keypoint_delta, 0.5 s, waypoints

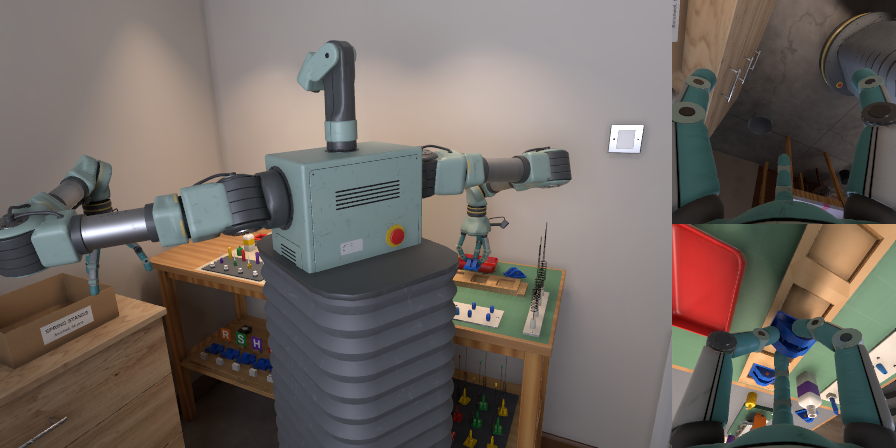R 427 568 1385, 0 100 0, -54 1 -84, 24, tips 0 -14 143, 20 7 146, -22 9 146. L -551 407 992, 0 100 0, 86 0 52, 142, tips 0 82 147, 71 -41 147, -71 -41 147. Base. Camera 1446, -1 30 96, 100 5 0

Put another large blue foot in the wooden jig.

R516525479491501487510501510t500500500i490498496m511498496 L499500501 B500500500
